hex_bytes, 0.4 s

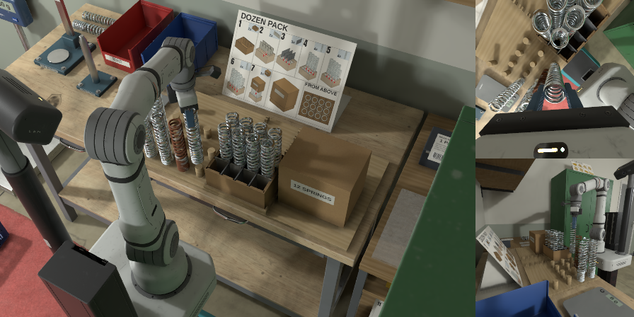R -183 1026 1008, 0 100 0, 28 0 -96, 40. Base. Camera 1300, -4 77 64, 100 5 0

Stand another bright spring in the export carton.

932AE55E48058EE7FCB67800800800
